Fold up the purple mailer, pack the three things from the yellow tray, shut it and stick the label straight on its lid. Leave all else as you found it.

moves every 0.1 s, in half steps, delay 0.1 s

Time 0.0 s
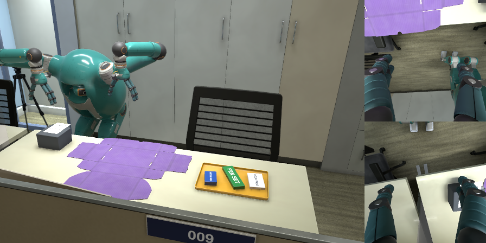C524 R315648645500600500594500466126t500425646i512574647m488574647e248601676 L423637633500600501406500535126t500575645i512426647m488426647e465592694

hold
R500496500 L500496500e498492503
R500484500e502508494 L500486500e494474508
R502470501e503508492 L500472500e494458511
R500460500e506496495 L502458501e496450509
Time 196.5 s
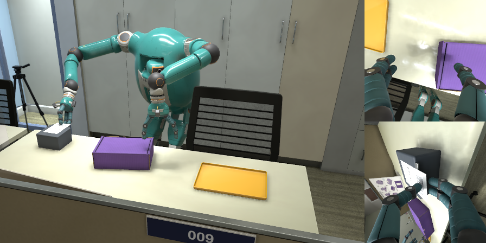C524 R348671619501560420515579560011t500486646i512513647m488512647e334609734 L477655558507599486400507501120t500569645i512432647m488432646e530576611

Rt500499500i500494500m500494500
R500502500t500499500i500494500m500494500
Ri500494500m500495500
Rt500505499i500498499m500498499
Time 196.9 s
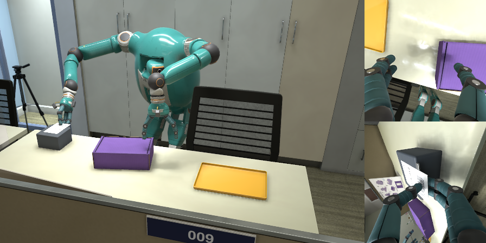C524 R348671619501560420515579560005t500485646i512507647m488506647e334609734 L477655558507599486400507501120t500569645i512432647m488432646e530576611

Rt500508498i500498498m500497498
hold
Rt500508498i500498499m500496498
hold
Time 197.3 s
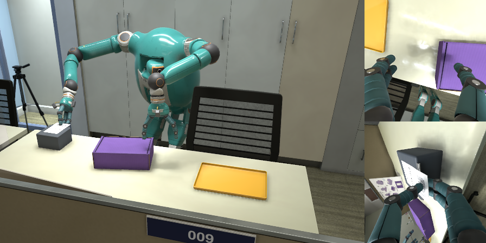C524 R348671618501560420515579559002t500487646i512505645m488507647e334609734 L477655558507599486400507501120t500569645i512432647m488432646e530576611

R500500503m500495498
R500492503
R500480503t500507497i500498499m500494497
R499462502t500508497i500496499m500493497
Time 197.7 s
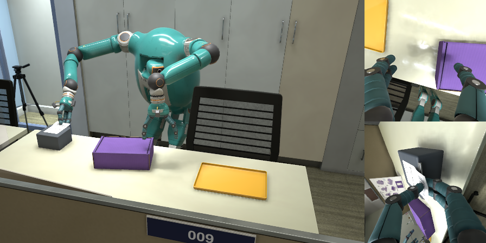C524 R348669619501560420515579560000t500490646i512505646m488506647e334608734 L477655558507599486400507501120t500569645i512432647m488432646e530576611

R500444503i500495498
R506424515
R516416522t500505498m500497499e488442526
R541432505e495462504
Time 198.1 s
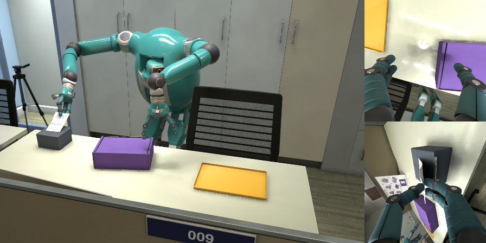C524 R348656621501560420515579560000t500491645i512504646m488504646e333602737 L477655558507599486400507501120t500569645i512432647m488432646e530576611

R567454480500498500500e503494472
R581476458498494499500e509516447
R587492447498492499500e516528432
R589500444500492500500e523530425
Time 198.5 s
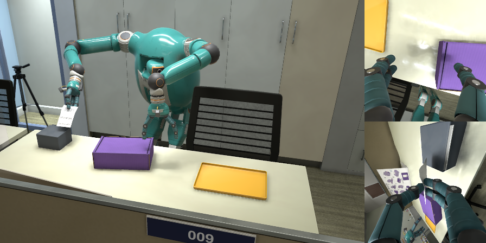C524 R366648614504560420513579560000t500491645i512504646m488504646e334600728 L477655558507599486400507501120t500569645i512432647m488432646e530576611

R589498444500494500500e529528424
R589500444500494500500e533526422
R589502444500492500500e537524423
R586500445500492500500e541520425
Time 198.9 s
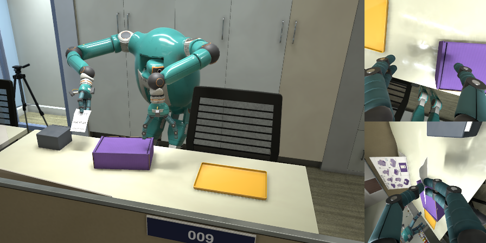C524 R383648604507560421511579561000t500491645i512504646m488504646e339604716 L477655558507599486400507501120t500569645i512432647m488432646e530576611

R588496446500494500500e547514427
R589502447500494500500e551514428
R589498444500492500500e557510430
R588502446500492500500e560508433
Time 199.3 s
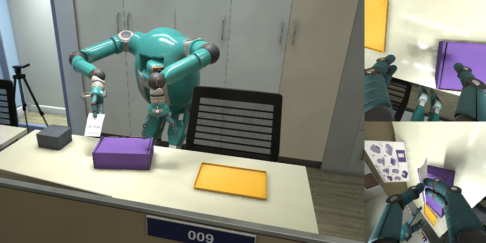C524 R402648592511560421507579561000t500491645i512504646m488504646e349608700 L477655558507599486400507501120t500569645i512432647m488432646e530576611

R588498446498494499500e563502435
R588502446500494500500m500498499
R588498446500492500500
R588498446500492500500
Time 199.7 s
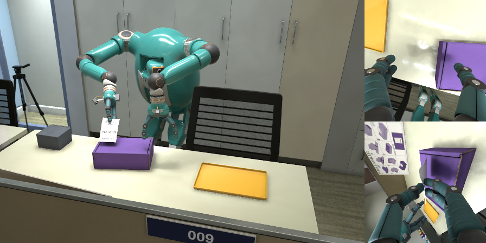C524 R424648579516560422503579562000t500491645i512504646m488505646e367609682 L477655558507599486400507501120t500569645i512432647m488432646e530576611

R580500450500494500500t500506498i500494497m500496499
R550500470500496500500t500505498m500497499
R517498490
R500500500i500495498
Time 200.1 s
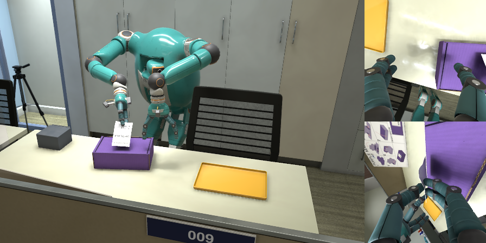C524 R435647572519561423501579562000t500491645i512504645m488505646e378608676 L477655558507599486400507501120t500569645i512432647m488432646e530576611

hold
R500504500
R502524501500498500500
R502544504 L494502498
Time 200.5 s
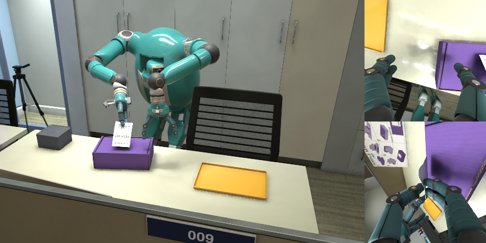C524 R435648572519560423501579562000t500491645i512504645m488505646e378609676 L477655558507599486400507501120t500569645i512432647m488432646e530576611

R502550511e498526509 L465504497
R501542518e493524512 L433504493
R499536522e492524514 L414506488
R498528519e492520514 L410510490
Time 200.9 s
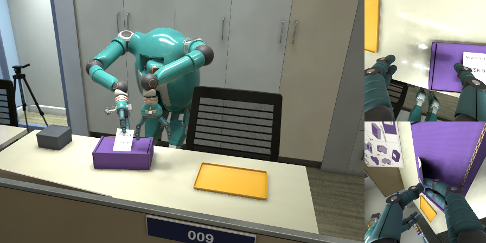C524 R436658574520560423501579562000t500491645i512504645m488505646e378614677 L467656557507599487400507501120t500569645i512432647m488432646e523578609

R499518512e494512508 L427532498
Re498504503 L450552503
L476554502
R503500500 L492544501
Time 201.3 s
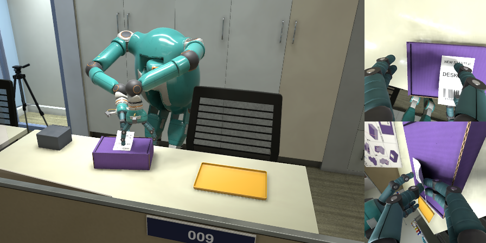C524 R435661576519560423501579562000t500491645i512504645m488505646e377617679 L453665557507599487400507501120t500569645i512432647m488432646e505586609

L500526500
hold
Ri500494497 L502514501500500497500
Rt500506497i500493497
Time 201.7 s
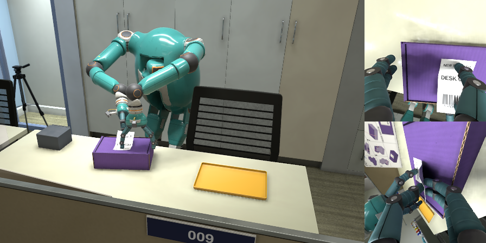C524 R436661577519560423501579562000t500491645i512504645m488505646e378617679 L453667557505599486400505501121t500570645i512432647m488432646e506587609

Rt500507496i500492496m500496498 L502512501t500499501
Rt500505498i500494497m500497499
R500498497t500502499i500498499m500499499 L502512501
R501498496t500499500i500501500m500501500
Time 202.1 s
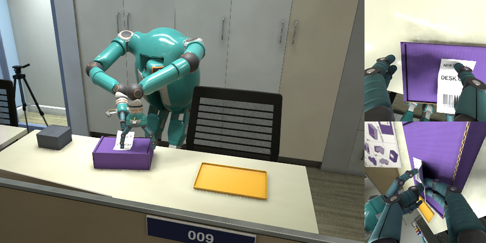C524 R436661577519560423501579562000t500490645i512504645m488505646e378617679 L453667557504599486400504501120t500570645i512432647m488432646e507587609

R499498494t500498500i500503500m500503500
R499498494t500497500i500504500m500504500
R499500494t500495500i500504500m500505500
R499500494503500500500t500488500i500513500m500516500 Lt500498501
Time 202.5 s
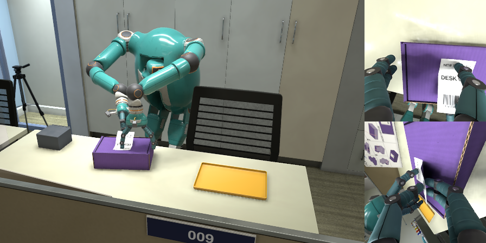C524 R436661576520560423501579562002t500488645i512507645m488507646e378617679 L453667557504599486400504501121t500570645i512432647m488432646e507587609

R497498490516500499500t500491500i500513501m500518500
R498498486530500500500m500518500
R498496483536500499500t500498500m500513500
R498496486537500500500i500502500
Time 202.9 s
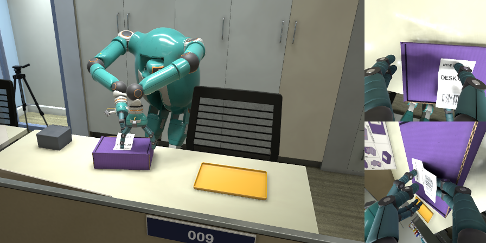C524 R436661574520571432501569572027t500479645i512520646m488524646e381611675 L453667557504599486400504501120t500570645i512432647m488432646e507587609

R497498490537500500500i500501500m500504500
R496500495538500499500m500500501
R497502498534500498500m500494501
R498502496527500500500m500493500 Lt500497501
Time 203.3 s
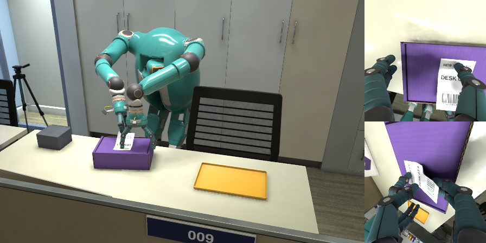C524 R436660573521587456501544590029t500478645i512520646m488528647e397603668 L453667557504599486400504501121t500570645i512432647m488432646e507587609

R500504503524500501500m500493500
R501502516m500496500
R500502527504502501500
R494500538
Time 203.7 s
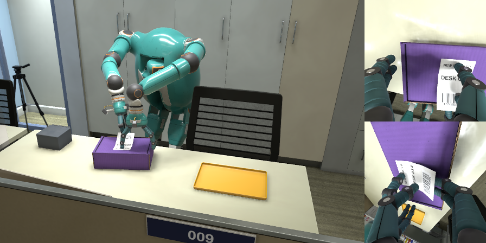C524 R436661577521592466501534594026t500478645i512521646m488521647e401601667 L453667557504599486400504501121t500570645i512432647m488432646e507587609

R497494540
R500496527
hold
hold
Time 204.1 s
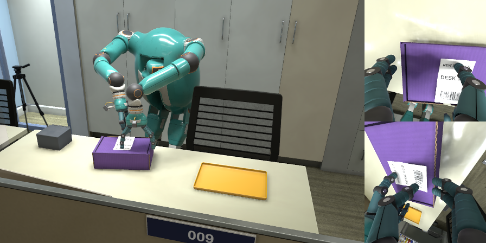C524 R436660583520592466502534594026t500478645i512521646m488521647e391602669 L453667557504599486400504501120t500569645i512432647m488432646e507587609

hold
Lt500497501
hold
R499502494
hold
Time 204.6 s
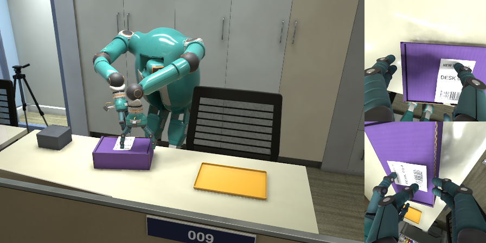C524 R436660583520592466502534594026t500478645i512521646m488521647e391602669 L453667557504599486400504501120t500569646i512432647m488432646e507587609

hold
hold
R485492504499494502500 L503492502
R471484508498490503500 L502476507
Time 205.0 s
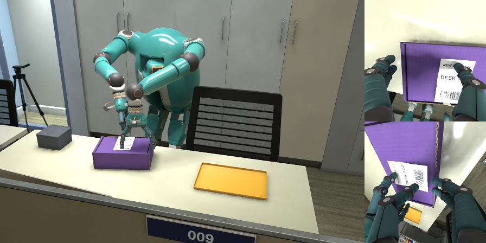C524 R436660582521592466501534594026t500478645i512521646m488521647e392602669 L453667557504599486400504501120t500569646i512432647m488432646e507587609

R466480512498488506500 L501476533t500499500
R469480512498488506500 L501492558t500501499
R468484509498488506500 L504518545t500502499
R465486507498490506500 L502534517
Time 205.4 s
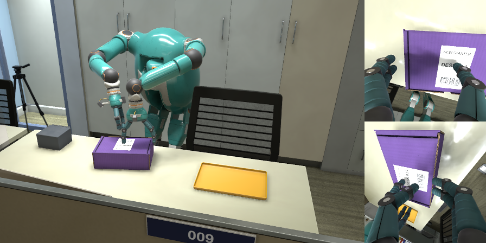C524 R428655585520592466490536593026t500478645i512521646m488521647e383599671 L453664565506599485400506501119t500568646i512432647m488432646e511583609

R463490503498490506500 L499530502
R463490500498488506500 L500510500
R462492497498488506500 L500496503
R462494494498488506500 L500480507
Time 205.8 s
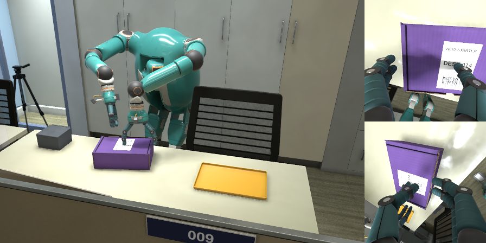C524 R420653585518592466481537591026t500478645i512521646m488521647e379598673 L453667566506599486400506501120t500569645i512432647m488432646e512584609

R460492493498488506500 L500476530
R462492494498490506500 L502488554
R465494494498490506500 L503514547e507488500
R463494493498488506500 L500530523e497504500
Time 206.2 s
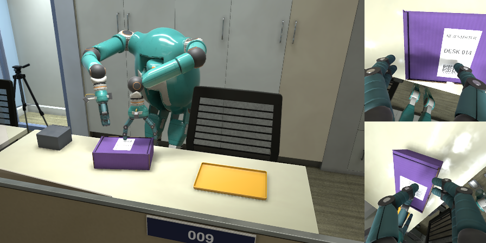C524 R411651583517592466471538588026t500478645i512521646m488521647e377596674 L454665574506599486400507501120t500569645i512432647m488432646e515580609

R460494493498488506500 L500526507
R462494494498490506500 L500510503
R462496494498490506500 L503476502
R462494494498488506500 L509442502
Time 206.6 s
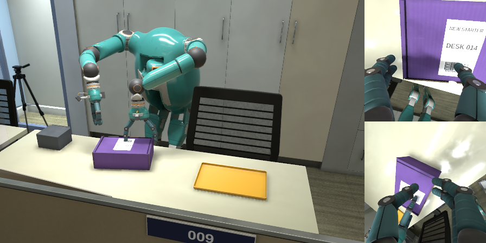C524 R403649582516593466462538585026t500478645i512521646m488521647e376595674 L454666575506599486400506501120t500569645i512432647m488432646e515580609

R462492494498488506500 L537428497
R465492494498488506500 L573442499
R465494494498490506500 L594458498
R463494493498490506500 L602468496
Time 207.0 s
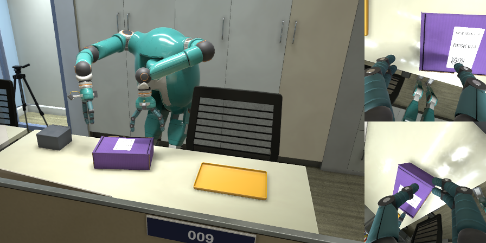C524 R395647580515593466453537580026t500478645i512521646m488521647e375594674 L467652575506599486400507501120t500569645i512432647m488432646e529572611

R462494494498488506500 L604472498
R466494495496488505500 L596476499
R480498497498494503500 L560486500
R491500498
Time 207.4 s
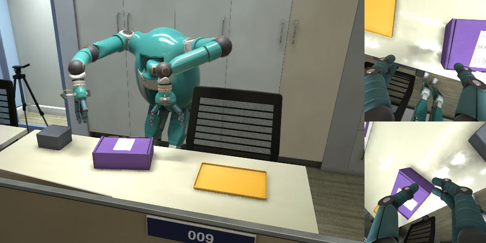C524 R389646579514592465447537576026t500478645i512521646m488521647e375593674 L485647574506599485400506501120t500569645i512432647m488432646e544569616

hold
hold
L500500500
hold
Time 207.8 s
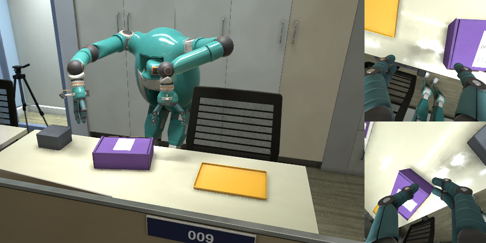C524 R388646579514593465447537576026t500478645i512521646m488521647e376593674 L486647574507599486400507501120t500569645i512432647m488432646e546569617

R502500501 L501500498
L501500498
hold
hold
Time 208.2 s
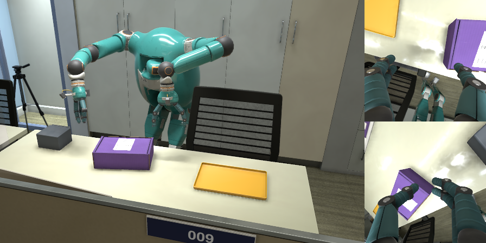C524 R388646579514593465447537576026t500478645i512521646m488521647e375593674 L486647574507599486400507501120t500569645i512432647m488432646e546569617

hold
hold
hold
hold
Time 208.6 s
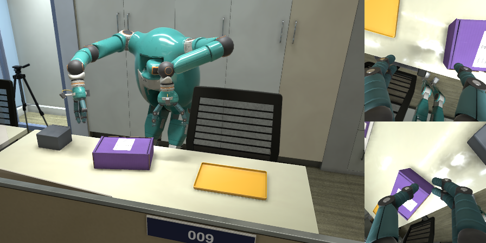C524 R388646579514593465447537576026t500478645i512521646m488521647e375593674 L486647574507599486400507501120t500569645i512432647m488432646e546569617

hold
hold
hold
hold
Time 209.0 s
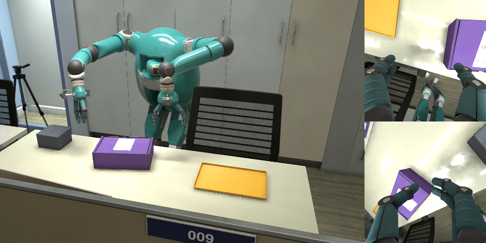C524 R388646579514593465447537576026t500478645i512521646m488521647e375593674 L486647574507599486400507501120t500569645i512432647m488432646e546569617

done
